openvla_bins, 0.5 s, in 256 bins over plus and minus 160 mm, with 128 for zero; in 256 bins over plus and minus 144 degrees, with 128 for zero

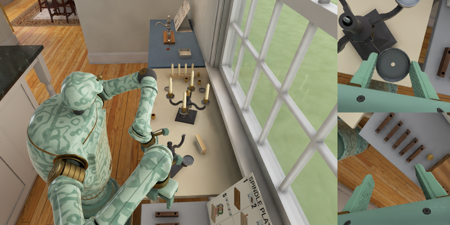R -32 282 706, -1 74 68, 86 35 -37, 69. L -41 206 1007, 36 65 67, 7 69 -72, 53. Base. Camera 1023, 0 -74 -68

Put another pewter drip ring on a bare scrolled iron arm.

128 128 128 128 128 128 159 119 131 129 128 128 128 101 128 128 128
